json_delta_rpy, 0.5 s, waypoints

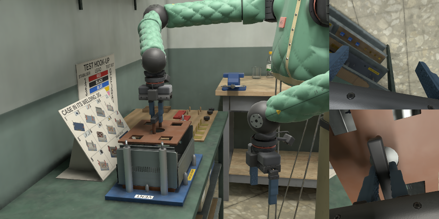R 684 72 224, 0 0 -100, -91 41 0, 18. L 453 456 102, 0 0 -100, 0 100 0, 110. Base. Camera 871 1358 583, -16 -96 -24, -98 18 -4

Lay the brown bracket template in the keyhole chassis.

{"right": {"position": {"x": -0.3, "y": 0.3, "z": -82.3}, "grip": 0.00}, "left": {"position": {"x": 0.1, "y": 0.0, "z": 0.0}, "rotation": {"roll": 0.1, "pitch": 0.0, "yaw": 0.0}}}
